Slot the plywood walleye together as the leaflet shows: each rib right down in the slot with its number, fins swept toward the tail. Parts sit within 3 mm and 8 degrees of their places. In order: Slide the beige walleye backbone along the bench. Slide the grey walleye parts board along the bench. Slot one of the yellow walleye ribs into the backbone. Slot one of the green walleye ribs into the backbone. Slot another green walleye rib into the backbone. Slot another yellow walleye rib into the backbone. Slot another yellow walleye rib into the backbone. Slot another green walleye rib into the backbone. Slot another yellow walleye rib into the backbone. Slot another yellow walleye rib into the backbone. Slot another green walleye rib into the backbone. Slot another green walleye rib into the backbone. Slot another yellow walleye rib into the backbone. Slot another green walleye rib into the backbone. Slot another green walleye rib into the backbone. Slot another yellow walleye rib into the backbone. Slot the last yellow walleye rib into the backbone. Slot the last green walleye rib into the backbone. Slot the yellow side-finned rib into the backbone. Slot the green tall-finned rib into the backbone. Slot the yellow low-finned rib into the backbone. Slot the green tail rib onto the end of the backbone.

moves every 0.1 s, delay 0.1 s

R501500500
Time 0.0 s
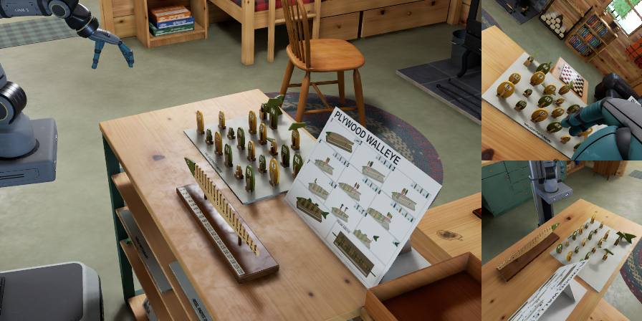C532 R408682664500600500598500522080t513490603i518589604m503590605e310653674

R501497500
R501491500e500491500
R501481499e500482500
R501472499e501474500
R501467499e501471500
R501467500e501471500
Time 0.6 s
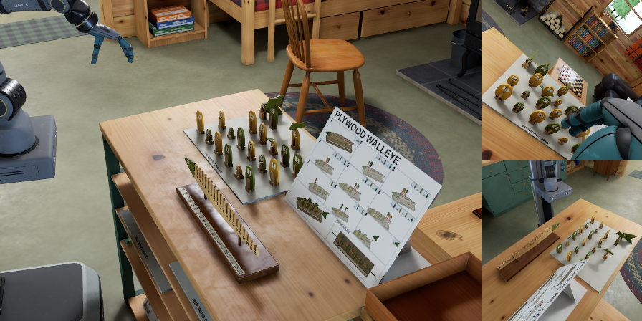C532 R408675664500600500598500522080t513490603i518589604m503590605e310646674

R501469500e500471500
R501473500e499471500
R501480500e498474500
hold
hold
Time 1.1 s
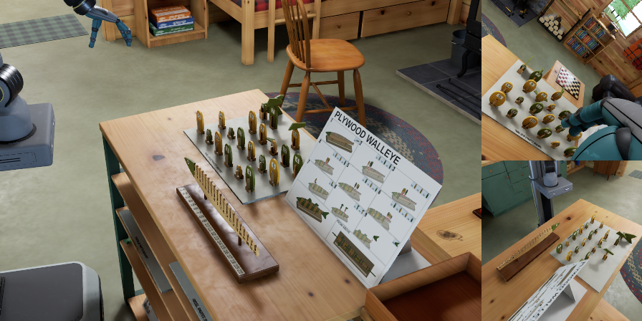C532 R408664664500600500598500522080t513490603i518589604m503590605e310636674

hold
R501500499
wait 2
B500500501
B501500509
B503500526
